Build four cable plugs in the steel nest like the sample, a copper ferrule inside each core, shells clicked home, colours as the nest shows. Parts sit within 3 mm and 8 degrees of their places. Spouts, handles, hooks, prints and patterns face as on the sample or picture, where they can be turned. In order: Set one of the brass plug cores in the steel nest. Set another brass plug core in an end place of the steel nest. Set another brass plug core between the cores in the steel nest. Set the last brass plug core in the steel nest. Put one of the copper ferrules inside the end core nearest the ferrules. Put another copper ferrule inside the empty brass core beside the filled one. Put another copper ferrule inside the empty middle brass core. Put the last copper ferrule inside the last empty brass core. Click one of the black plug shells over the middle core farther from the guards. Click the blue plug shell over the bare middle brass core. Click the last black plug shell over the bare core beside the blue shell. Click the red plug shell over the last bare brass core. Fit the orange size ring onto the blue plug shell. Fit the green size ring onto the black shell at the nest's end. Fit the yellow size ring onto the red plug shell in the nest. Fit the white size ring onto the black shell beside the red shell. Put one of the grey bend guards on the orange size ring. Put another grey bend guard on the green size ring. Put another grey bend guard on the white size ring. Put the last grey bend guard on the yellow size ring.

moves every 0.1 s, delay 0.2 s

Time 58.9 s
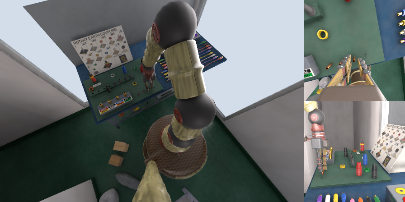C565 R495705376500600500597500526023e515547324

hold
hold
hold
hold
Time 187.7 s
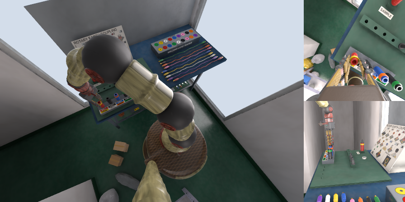C565 R404691337499600500545500589031e474552302

R504513498
R504509499
R503505499
R502501499
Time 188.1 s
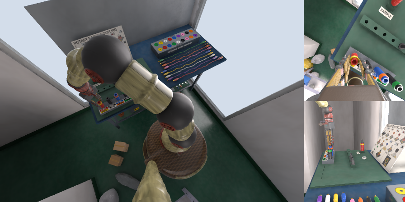C565 R403691338499600500545500589031e474552302

R502498499
R502498499500499500500
hold
hold
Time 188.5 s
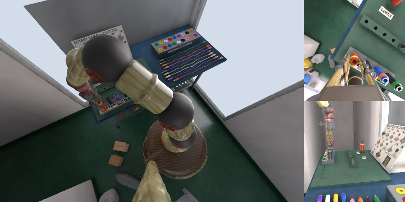C565 R404691337500600500545500589031e475552302

hold
hold
R502498500500500500511
hold
hold
